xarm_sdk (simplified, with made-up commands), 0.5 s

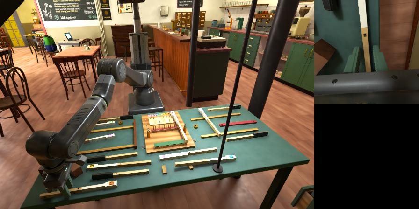R 714 -346 770, 0 0 -100, 100 0 0, 24. Base. Camera 1131 -67 1323, -86 13 -49, 16 99 -3
arm.set_servo_cartesian([714.2, -346.4, 769.7, 180.0, -0.2, 90.2])
arm.set_gripper_position(187)
base.move(0.0, 0.0, 0.0)

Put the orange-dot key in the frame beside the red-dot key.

arm.set_servo_cartesian([714.0, -346.2, 768.8, 180.1, -0.2, 90.2])
arm.set_gripper_position(2)
